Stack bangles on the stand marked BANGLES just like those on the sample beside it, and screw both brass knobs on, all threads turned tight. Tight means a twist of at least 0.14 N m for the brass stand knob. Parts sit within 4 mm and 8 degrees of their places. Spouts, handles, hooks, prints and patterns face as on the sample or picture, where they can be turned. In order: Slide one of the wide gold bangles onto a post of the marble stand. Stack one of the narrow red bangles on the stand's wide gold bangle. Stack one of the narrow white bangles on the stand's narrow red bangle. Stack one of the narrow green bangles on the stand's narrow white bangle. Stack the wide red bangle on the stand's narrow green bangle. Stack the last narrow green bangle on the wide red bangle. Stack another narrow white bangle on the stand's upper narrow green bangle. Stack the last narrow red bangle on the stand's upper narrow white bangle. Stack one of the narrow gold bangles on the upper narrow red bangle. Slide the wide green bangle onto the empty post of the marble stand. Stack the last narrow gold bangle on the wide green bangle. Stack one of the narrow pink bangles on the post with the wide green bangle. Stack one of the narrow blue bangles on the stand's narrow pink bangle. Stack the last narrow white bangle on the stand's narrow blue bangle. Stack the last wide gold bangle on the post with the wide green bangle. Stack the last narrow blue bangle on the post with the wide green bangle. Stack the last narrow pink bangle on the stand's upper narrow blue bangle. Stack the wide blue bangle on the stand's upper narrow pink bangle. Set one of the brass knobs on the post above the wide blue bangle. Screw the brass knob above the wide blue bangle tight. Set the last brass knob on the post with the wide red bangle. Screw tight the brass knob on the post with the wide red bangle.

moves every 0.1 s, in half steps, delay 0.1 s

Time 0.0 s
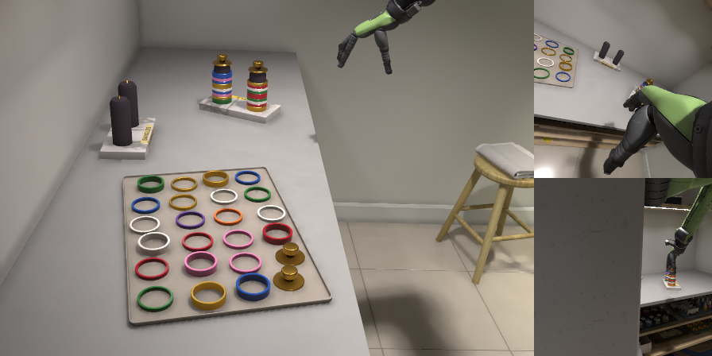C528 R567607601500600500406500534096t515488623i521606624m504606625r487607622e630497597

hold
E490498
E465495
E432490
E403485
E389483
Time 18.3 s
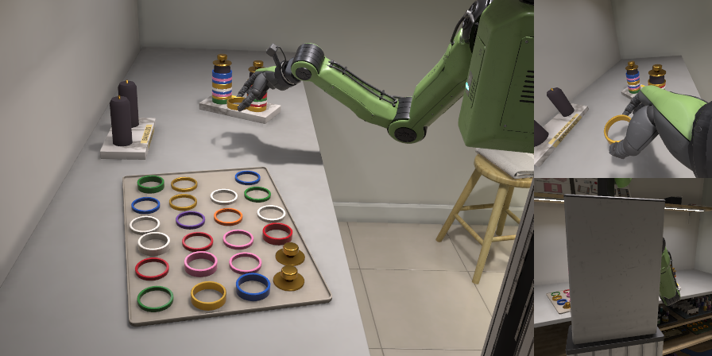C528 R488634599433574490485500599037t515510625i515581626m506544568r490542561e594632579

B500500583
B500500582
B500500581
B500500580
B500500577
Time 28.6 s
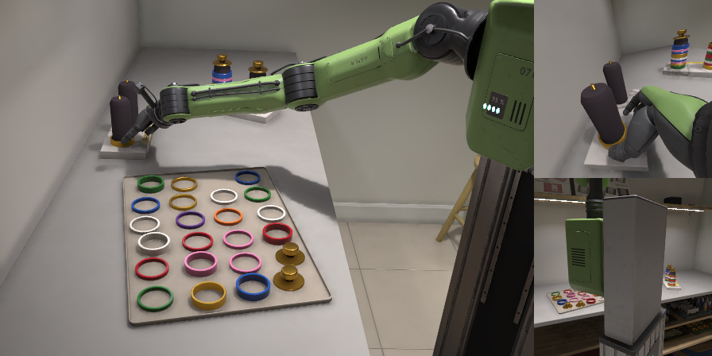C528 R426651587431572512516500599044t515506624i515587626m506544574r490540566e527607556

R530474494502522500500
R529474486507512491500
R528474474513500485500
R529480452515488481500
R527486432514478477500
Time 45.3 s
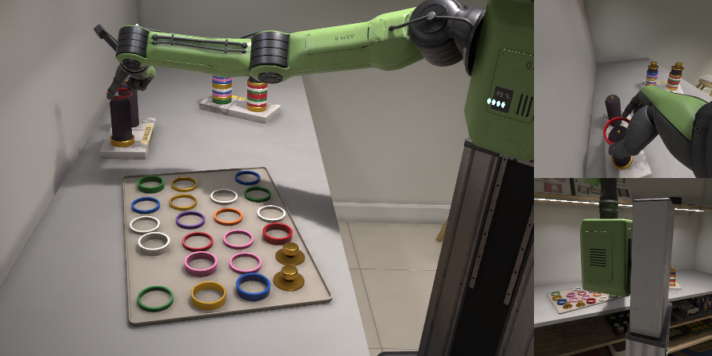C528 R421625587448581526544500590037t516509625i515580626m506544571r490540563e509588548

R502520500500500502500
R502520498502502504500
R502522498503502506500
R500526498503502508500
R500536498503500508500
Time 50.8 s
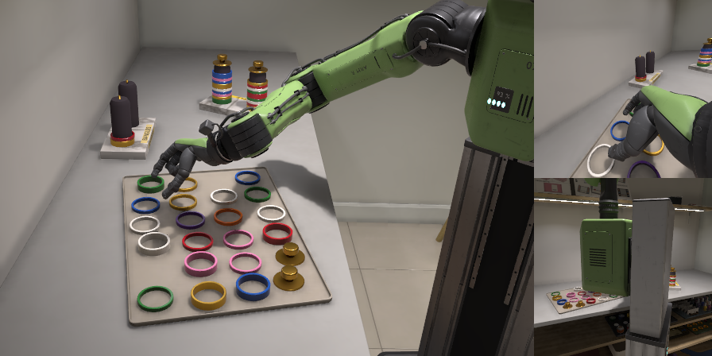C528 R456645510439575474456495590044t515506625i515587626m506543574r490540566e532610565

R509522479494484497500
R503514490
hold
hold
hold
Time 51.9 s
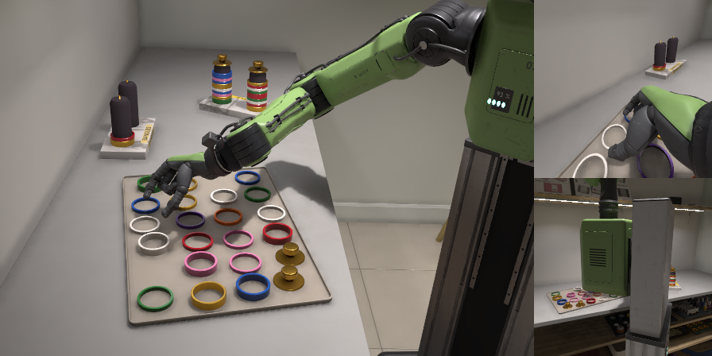C528 R454651502446574460441500581044t515506625i515587626m506543574r490540566e534614563

R484526496500486500500
R494520499500488500500
R500516502500490500500
R500514502500492500500
R500514500498492500500
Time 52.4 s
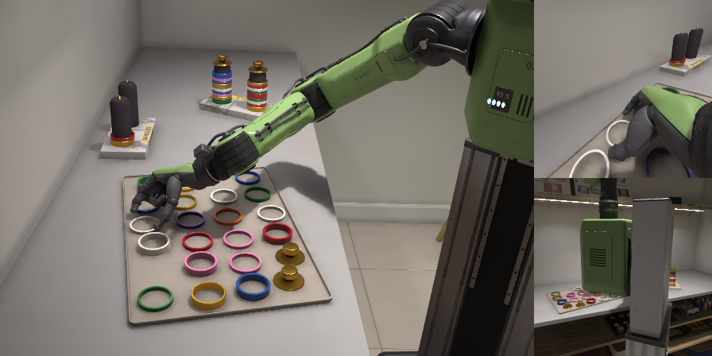C528 R450657500451574454431500572044t515506625i515587626m506543574r490540566e535615563

R500512500498494500500
R500510502500494500500
R500506500
Ri500501500
Rt499501500i500499500m500500499r500500499
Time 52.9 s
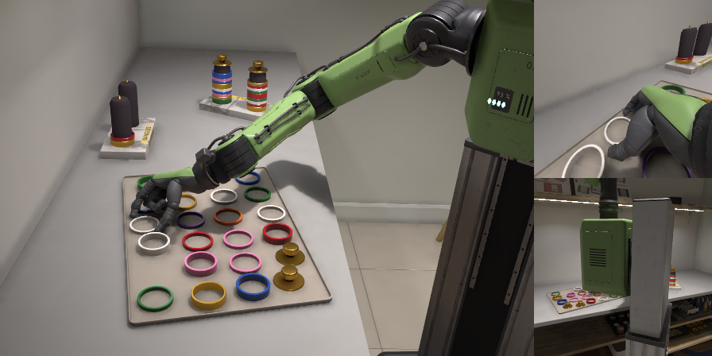C528 R450660500454574451427500568044t516506625i515587626m506543574r490540566e535615564

Rm500500498r500500498
hold
R498500500500502500500m500500498r500500498
R498498500
R498498500500502500500
Rt499502500
hold
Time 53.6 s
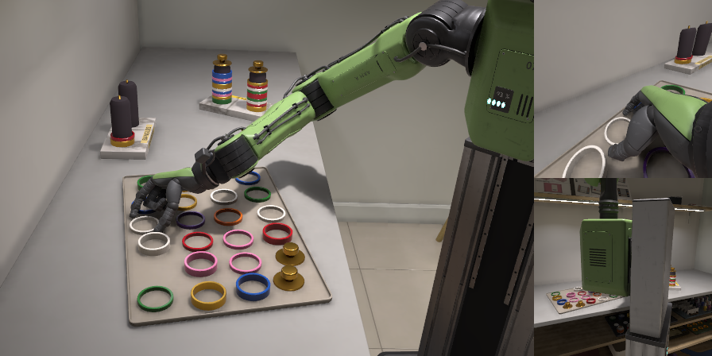C528 R449660500453574451428500569043t516507625i516587626m506543571r490540563e535615564

hold
Ri500499500
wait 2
Rt500501500
R500498498
Rt500501500i500499500
Rt500501500
hold
Rm500500503r500500503
Rt500501500i500499500m500500502r500500502
Rm500501500r499500500
Rt500501500m500500501r500500501
Rt500502500i500499500m500500499r500500499
R500502500m500500501r500500501
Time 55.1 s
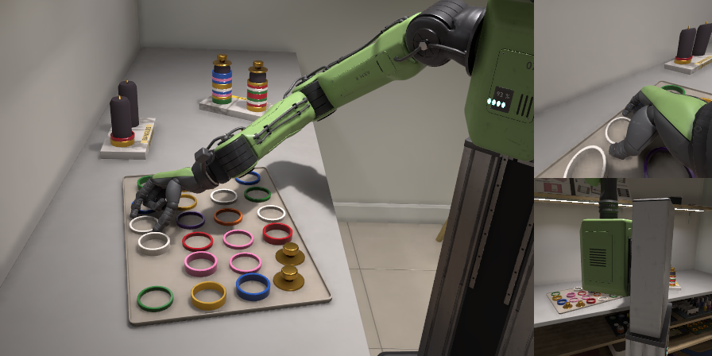C528 R449660500453574451428500569039t515510625i516584626m506544573r490540565e535615564

Ri499499500m500500499r500500499
Rt500498500i499501500m500500502r500500502
Rr500500501
hold
Ri500501499
Rt500504500i500498500
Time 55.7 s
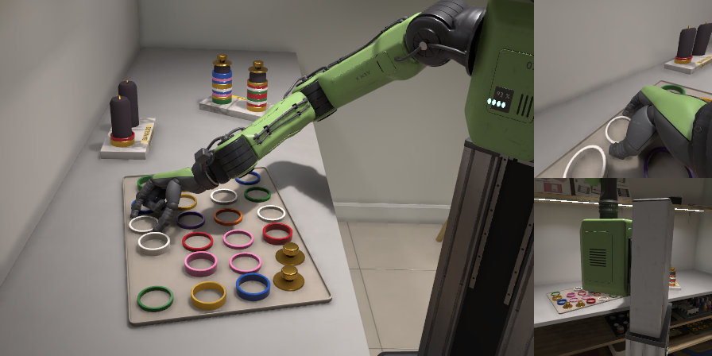C528 R449660500453574451428500569040t515509625i515584626m506544574r490540566e535615564

Ri500496500
Ri500495500
Rt499499500i500500499
Rt499502500i500499500m500500498r500500499
Ri500498500r500500498
Rm500500497
Rr500500498
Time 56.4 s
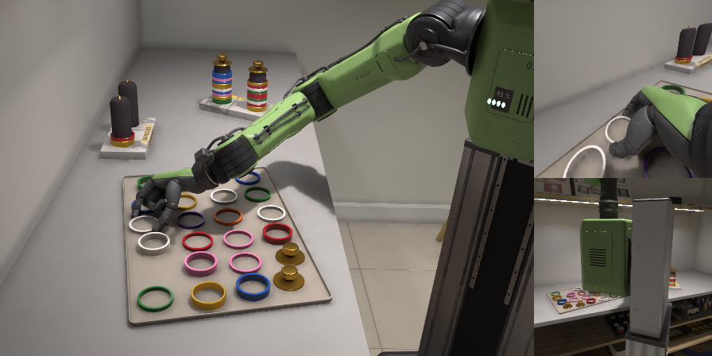C528 R449660500453574451428500569037t516511625i515583625m506544573r490540565e535615564

hold
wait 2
R500490500500506500500
R500476500500512500500
R498464502500518502500t500502500
R495458505500522502500t501502500
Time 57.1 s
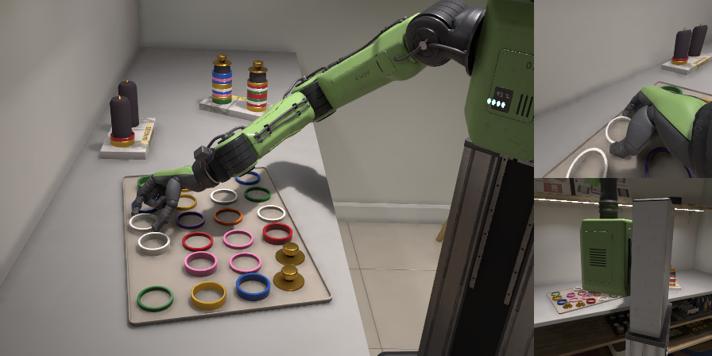C528 R449659500452574453430500571037t515511625i515582625m506544571r490540563e535615563

R490458519502528500500
R482462532502532500500
R477466542502534502500
R476470548502534502500
R476472549502536500500
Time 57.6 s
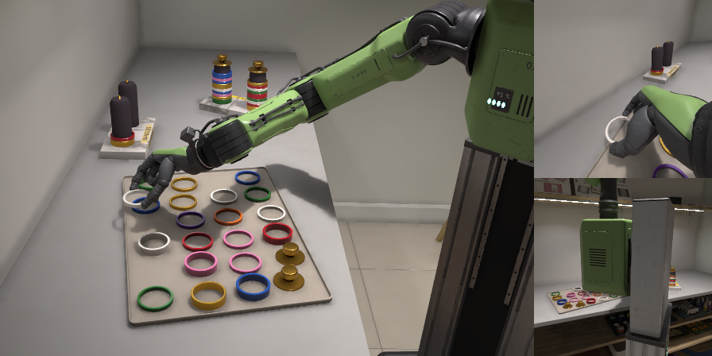C528 R445647507440573469453499588037t515511625i515582625m506544571r490540563e530614559

R474472551502536500500
R474472553502534500500
R475472557502534502500
R475472559502536502500
R475470561502536500500
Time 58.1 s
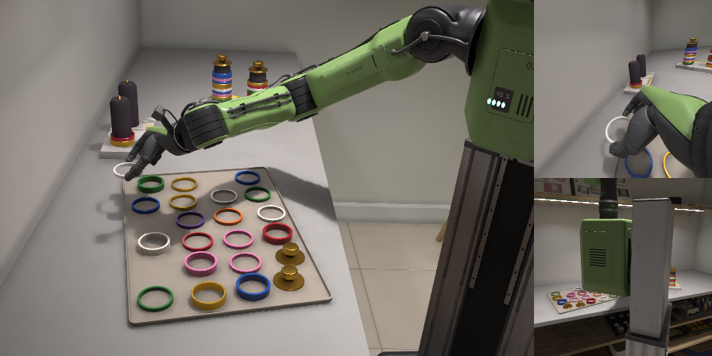C528 R438640522433573491484497599037t515511625i515582625m506544571r490540563e525612555

R474470565502534500500
R474468569502534500500
R473464577500534500500
R474462583500534500500
R476460586500532502500
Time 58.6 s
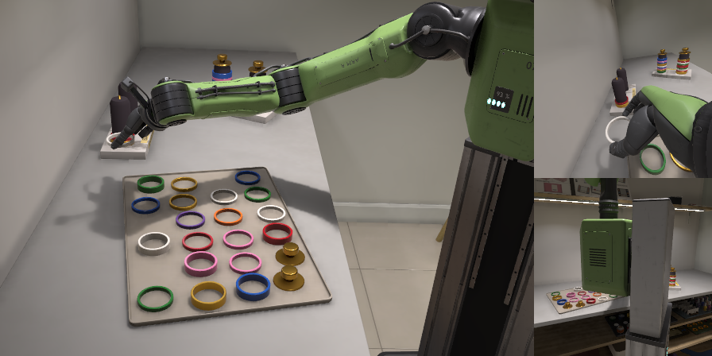C528 R430632542434573514517497598037t515511625i515582625m506544571r490540563e518606550

R475460590500528502500
R477464592500524500500
R479466592498520500500
R483474589498516502500
R486482583498514502500
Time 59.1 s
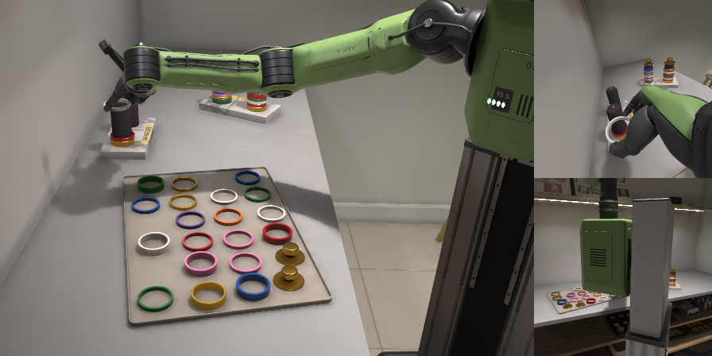C528 R423622567439574530542498591037t515511625i515582625m506544571r490540563e512596550

R492490566498508502500
R495498544498504500500
R499500522500502500500
hold
hold
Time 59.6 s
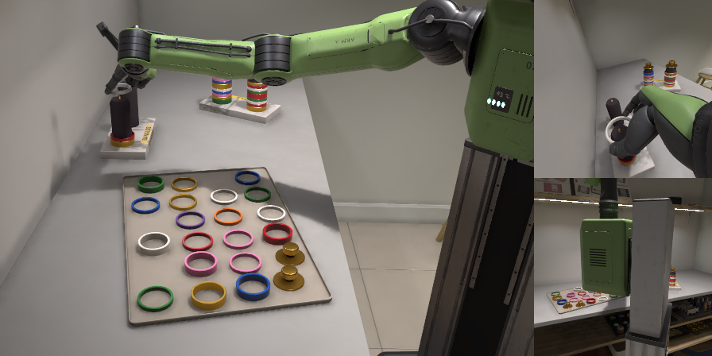C528 R421620583441574532548500588037t515511625i515582625m506544571r490540563e510590550

hold
R500500498
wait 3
R497506512
R493514523500498500500
R493520521
